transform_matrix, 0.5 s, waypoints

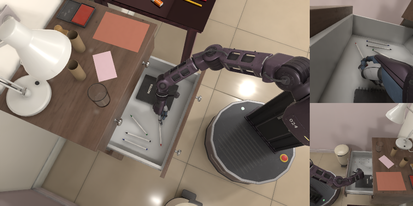R 397 -379 493, -24 38 -89, 95 28 -14, 0, tips 28 66 79, 24 93 102, 4 34 53, -8 31 49, -18 31 46. Camera 618 -151 1657, -17 -26 -95, -83 56 0
matrix: -0.199 0.949 -0.244 0.397 0.881 0.282 0.379 -0.379 0.429 -0.140 -0.893 0.493; gripper: 0.000; thumb: 0.028 0.066 0.079; index: 0.024 0.093 0.102; middle: 0.004 0.034 0.053; ring: -0.008 0.031 0.049; little: -0.018 0.031 0.046

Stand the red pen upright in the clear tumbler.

matrix: -0.003 0.988 -0.156 0.422 0.906 0.069 0.417 -0.396 0.423 -0.140 -0.895 0.492; ring: -0.008 0.032 0.049
